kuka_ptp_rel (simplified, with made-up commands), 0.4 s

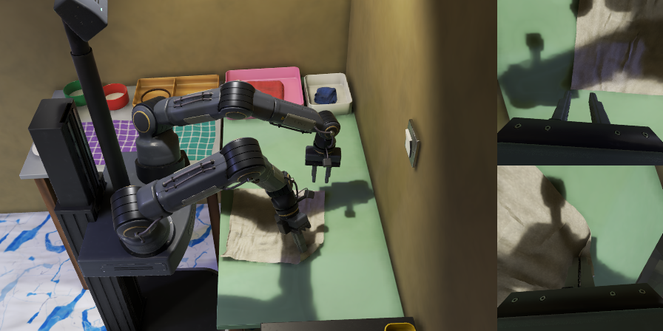R joints -12 64 9 97 -84 53 47, 510 -107 17, 30 -36 -88, 57 -68 47, 2. L joints -32 74 -56 68 -140 -63 70, 585 136 72, -6 -3 -100, -100 8 5, 31. Torso joints 537. Base. Camera 435 -1176 1368, -5 73 -68, 100 1 -6

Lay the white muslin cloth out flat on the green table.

R: PTP_REL {A1 -1.59, A2 -0.65, A3 0.79, A4 0.98, A5 1.44, A6 1.38, A7 1.17}
R: GRIP(4.1)
